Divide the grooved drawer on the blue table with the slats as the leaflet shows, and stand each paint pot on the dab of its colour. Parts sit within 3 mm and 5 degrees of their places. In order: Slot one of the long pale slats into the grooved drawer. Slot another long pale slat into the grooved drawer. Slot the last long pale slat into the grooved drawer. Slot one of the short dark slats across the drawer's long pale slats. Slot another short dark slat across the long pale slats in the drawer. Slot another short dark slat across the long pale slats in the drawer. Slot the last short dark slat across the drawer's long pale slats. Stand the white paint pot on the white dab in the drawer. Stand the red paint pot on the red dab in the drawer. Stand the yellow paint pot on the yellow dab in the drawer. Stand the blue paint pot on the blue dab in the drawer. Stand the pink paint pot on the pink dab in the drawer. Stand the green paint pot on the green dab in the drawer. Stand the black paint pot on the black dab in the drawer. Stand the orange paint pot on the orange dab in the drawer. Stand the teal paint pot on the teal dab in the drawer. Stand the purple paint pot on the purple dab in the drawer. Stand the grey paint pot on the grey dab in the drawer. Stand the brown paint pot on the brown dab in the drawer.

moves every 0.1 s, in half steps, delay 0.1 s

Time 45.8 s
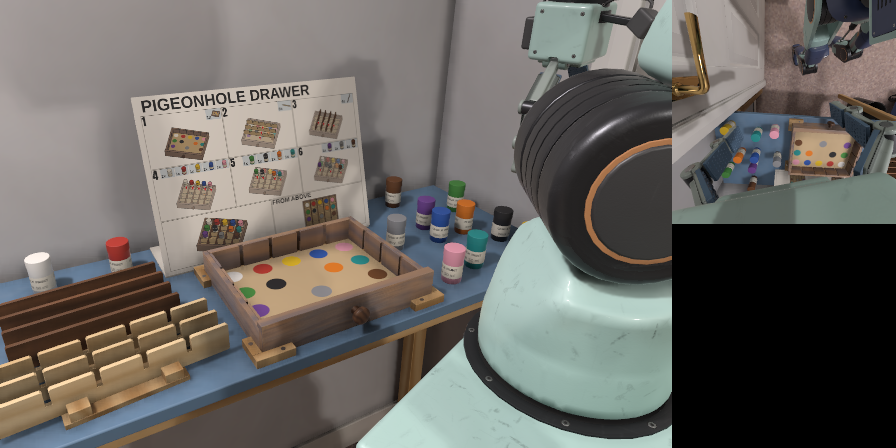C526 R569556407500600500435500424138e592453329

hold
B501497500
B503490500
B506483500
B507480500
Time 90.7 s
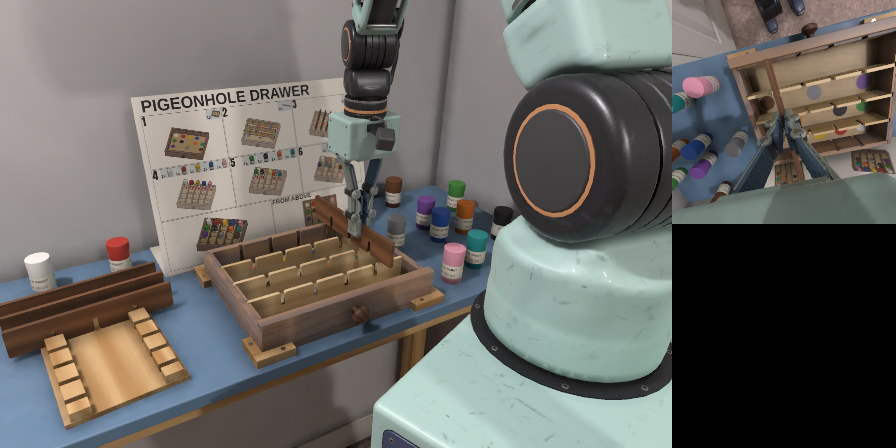C526 R514598444500600500415500447005e528461389

hold
hold
R500500500
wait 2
R499502498
R501506497
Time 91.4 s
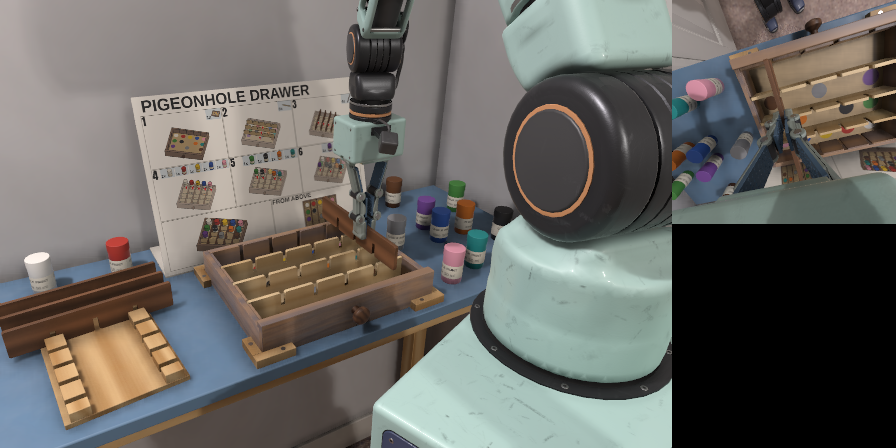C526 R515598445500600501414500449005e528462389

R501512497
R502514499
R501510497
R502506496
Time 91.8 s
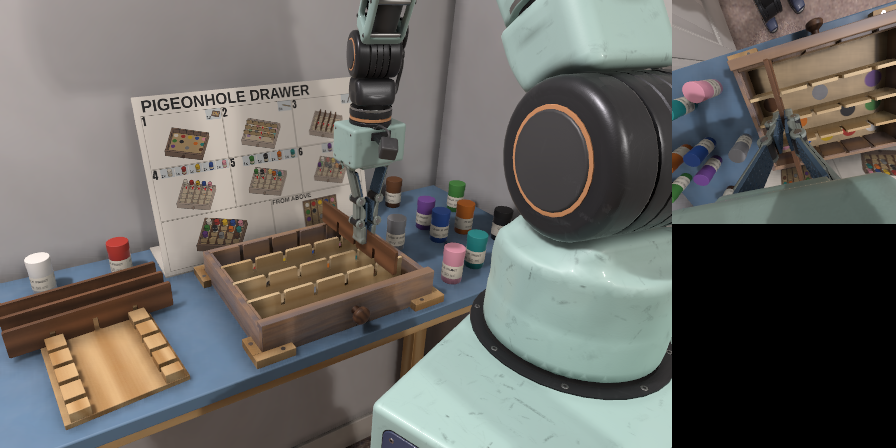C526 R515601444500600500414500448005e528463390

R502510496
R502516499
R500520500
R500518500
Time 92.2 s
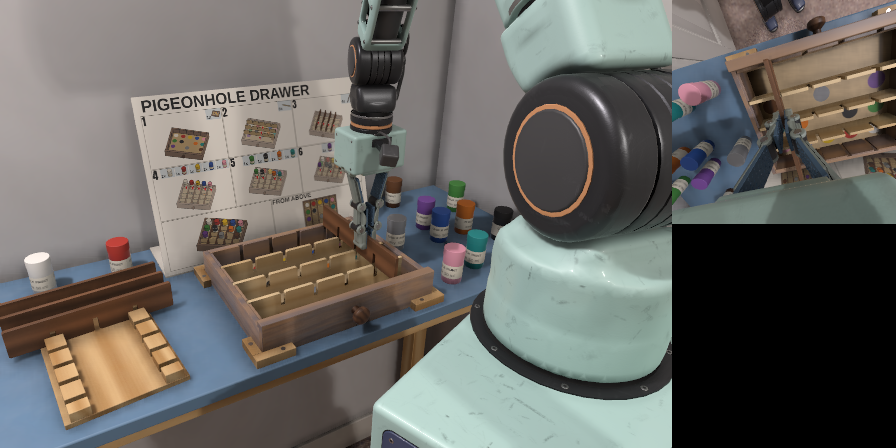C526 R515604444500600501414500449005e528464392

R498510501
R498504501
hold
R500500500
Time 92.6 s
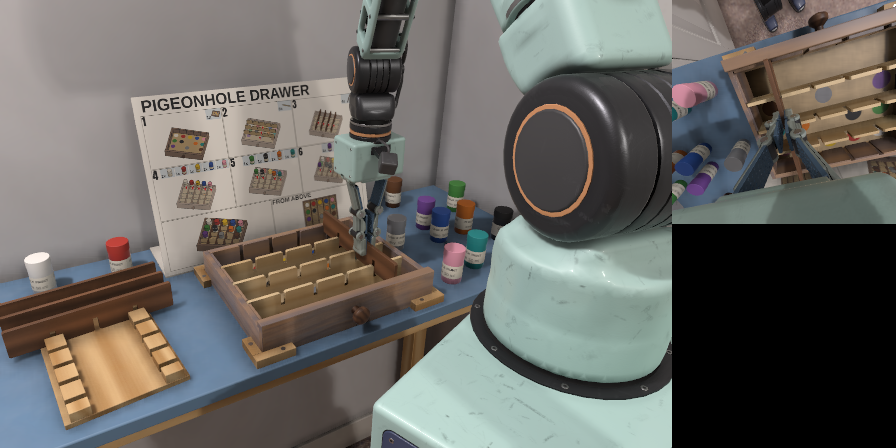C526 R515606444500600501414500449005e527465393

hold
R500506500
R500514500
R500526500
R500532500
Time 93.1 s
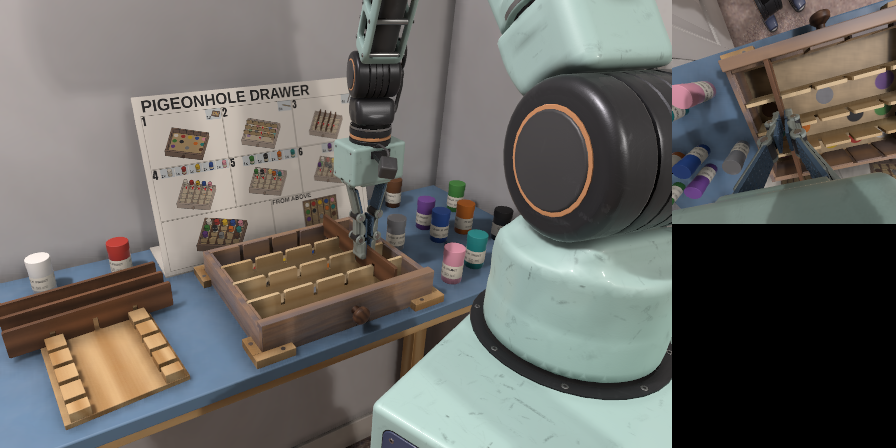C526 R515609444500600501414500449005e527467395

R500528500
R500518500
R500510500
hold
